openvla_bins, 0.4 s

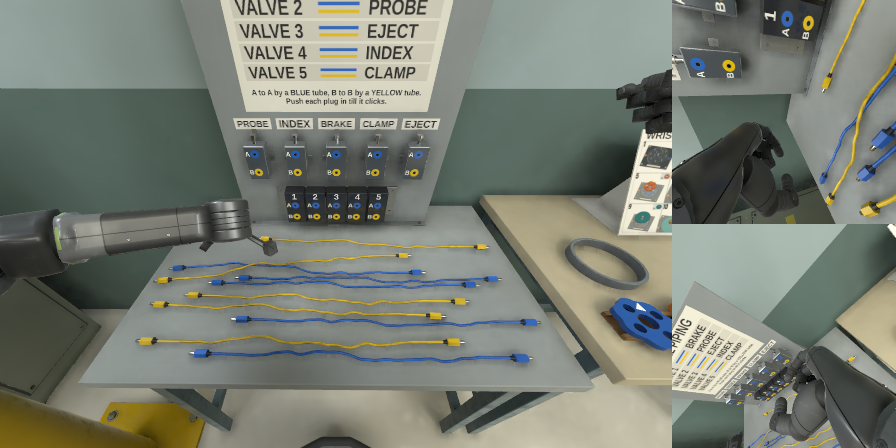R 360 -167 300, -92 -4 38, 38 -27 89, 14, tips 17 26 106, 17 67 107, 6 44 74, -10 40 66, -21 39 59. L -315 34 600, -72 52 46, -1 66 -75, 15, tips 17 -25 106, 17 -67 108, 6 -44 74, -10 -40 66, -22 -39 59. Base. Head 0 38. Camera 562, 0 -75 -66

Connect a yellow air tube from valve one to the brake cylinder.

145 113 146 109 87 216 33 128 129 128 128 129 128 128 128 128 128 128 128 128 128 128 137 123 141 128 128 128 32 128 127 128 128 129 127 128 128 128 128 128 128 128 128 128 128 128 128 128 128
